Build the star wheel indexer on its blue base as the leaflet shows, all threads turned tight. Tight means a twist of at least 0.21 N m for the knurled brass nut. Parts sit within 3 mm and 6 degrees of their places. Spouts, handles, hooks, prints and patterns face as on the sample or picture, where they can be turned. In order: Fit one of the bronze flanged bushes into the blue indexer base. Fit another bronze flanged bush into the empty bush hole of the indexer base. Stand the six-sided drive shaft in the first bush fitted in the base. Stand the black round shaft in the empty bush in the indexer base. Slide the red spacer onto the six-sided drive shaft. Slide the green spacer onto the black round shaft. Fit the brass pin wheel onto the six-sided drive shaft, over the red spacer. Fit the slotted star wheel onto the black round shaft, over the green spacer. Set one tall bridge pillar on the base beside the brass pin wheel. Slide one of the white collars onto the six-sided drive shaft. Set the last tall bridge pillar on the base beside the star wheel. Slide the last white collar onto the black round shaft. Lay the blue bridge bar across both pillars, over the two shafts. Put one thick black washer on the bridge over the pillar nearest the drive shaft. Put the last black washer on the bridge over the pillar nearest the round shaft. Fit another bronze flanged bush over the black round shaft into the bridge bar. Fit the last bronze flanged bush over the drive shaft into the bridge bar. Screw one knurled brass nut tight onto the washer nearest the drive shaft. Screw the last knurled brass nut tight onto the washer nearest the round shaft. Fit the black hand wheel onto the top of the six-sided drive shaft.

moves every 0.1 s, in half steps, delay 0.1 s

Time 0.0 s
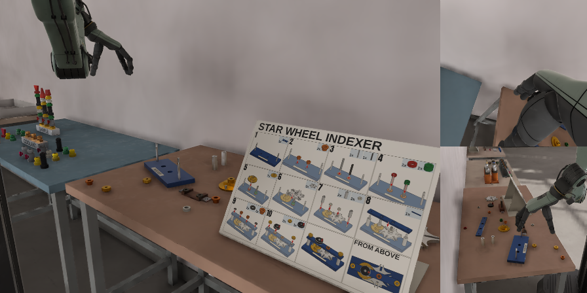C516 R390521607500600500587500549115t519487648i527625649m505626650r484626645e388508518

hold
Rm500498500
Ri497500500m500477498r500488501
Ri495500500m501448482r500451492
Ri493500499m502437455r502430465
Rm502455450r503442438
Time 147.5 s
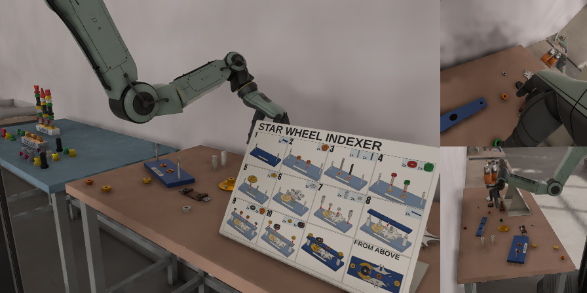C516 R538571510500600500587500451078t520491648i519624649m508552590r487548580e446531466

R510506463500524500500t500510500i500491501
R512508453498530499500t500510500i500490501
R512510446498534499500t500511500i500490500
R513512444500536500500t500509498i500490500
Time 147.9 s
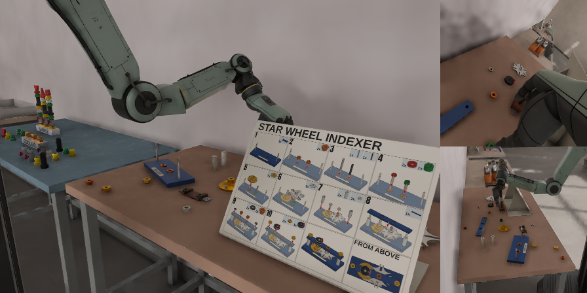C516 R540572501500600500575500434059t520504649i519612650m508552590r487548580e448531465

R514510442499538502500t500510491i500490497
R514510442499538502500t501511484i500490492
R516510443498536499500t502509483i501491487
R514510447498534499500t501506489i502491484
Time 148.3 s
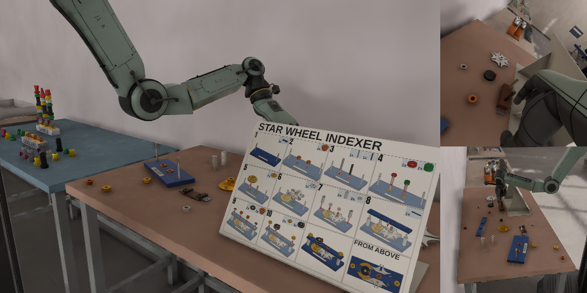C516 R544575487500600500551500414034t521521633i520595642m508552590r487548580e453529464

R511508450499532502500t501506495i502491488
R510506459499528502500t501508498i502491494
R509506468500522500500t500510500i501491499
R504504479500514500500t500507500i500495500
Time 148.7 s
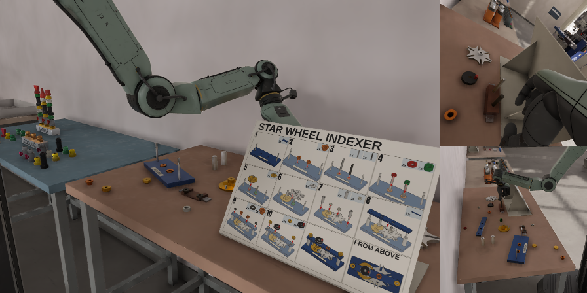C516 R546577477500600500531500405019t522530629i523583630m508552590r487548580e458527463

R503502488498508499500i500495500
R501500496t500499500i500497500
Rt500499500
Rt500501500i500499500
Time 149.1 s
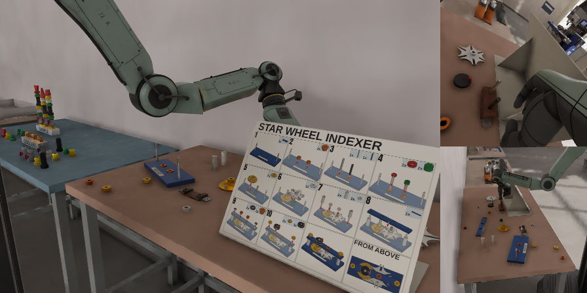C516 R547577476500600500528499404014t522532629i523579631m508552589r487548580e459527463

Rt500501499i500497499r500500499
R501500498t500501500i500499500r500501500
R507500493500504500500t500501499i500498499r500500499
R518502483500508500500t500501500i500501500r500500501
R531504470500512500500
